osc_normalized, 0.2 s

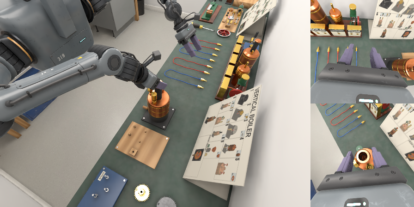R 494 34 271, 25 59 -77, 92 -39 0, 56. L 567 308 259, 70 -12 -71, -18 -98 0, 50. Base. Camera 701 -378 779, -27 50 -82, 89 45 -2

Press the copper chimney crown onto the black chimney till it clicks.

[-0.006, -0.026, 0.045, 0.000, 0.000, 0.000, -0.19, 0.000, 0.000, 0.000, 0.000, 0.000, 0.000, -0.07, 0.000, 0.000, 0.000]
